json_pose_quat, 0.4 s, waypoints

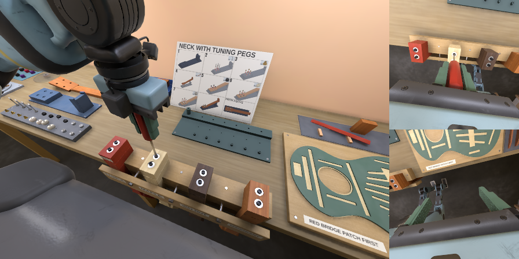R 291 -365 302, 0 0 -100, 0 -100 0, 110. L 346 195 217, 0 1 -100, -11 -99 -1, 26. Base. Head 20 48. Camera 189 27 448, 63 23 -74, 34 -94 0
{"right": {"position": [0.291, -0.365, 0.302], "rotation": [0.000, 1.000, 0.000, 0.001], "gripper": 0.110}, "left": {"position": [0.346, 0.195, 0.217], "rotation": [0.006, -0.998, 0.056, 0.002], "gripper": 0.026}, "base": [0.000, 0.000, 0.000], "head": [0.350, 0.839]}

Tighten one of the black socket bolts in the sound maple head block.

{"left": {"position": [0.345, 0.196, 0.218], "rotation": [0.005, -0.930, -0.367, 0.000], "gripper": 0.000}, "head": [0.349, 0.839]}
